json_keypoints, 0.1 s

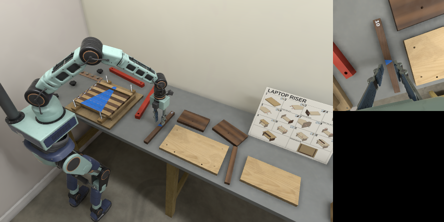R 375 -466 68, -1 0 -100, -7 -100 0, 36. Base. Camera -403 -927 991, 64 34 -68, 48 -87 2
{"arm": {"points": [376.8, -466.4, 187.9, 377.4, -438.3, 67.9, 373.4, -494.3, 67.9]}, "base": [0.0, 0.0, 0.000]}

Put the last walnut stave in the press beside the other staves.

{"arm": {"points": [377.8, -466.9, 183.4, 378.5, -438.8, 63.5, 374.4, -494.7, 63.4]}, "base": [0.0, -0.1, 0.000]}
